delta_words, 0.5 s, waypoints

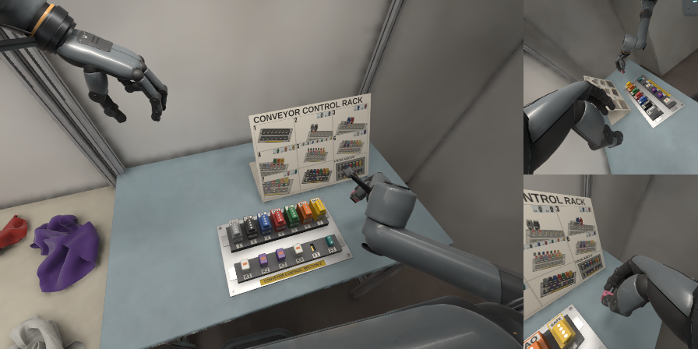R 269 553 369, -22 93 30, 78 -2 63, 7, tips 17 35 123, 25 60 124, 6 58 125, -14 42 56. L -226 270 355, -1 100 0, -97 -1 -23, 44, tips 17 -17 123, 26 -77 124, 6 -77 125, -13 -40 67. Base. Camera 1598, 0 79 62, 100 0 0

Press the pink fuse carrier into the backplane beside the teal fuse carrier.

R left 95 down 50 near 89 cw 18 close 7t506539478i498478490m500478487r500500501 L right 0 tipaway 0 close 1t500500500i500500500m500500500r500500500 B500500500
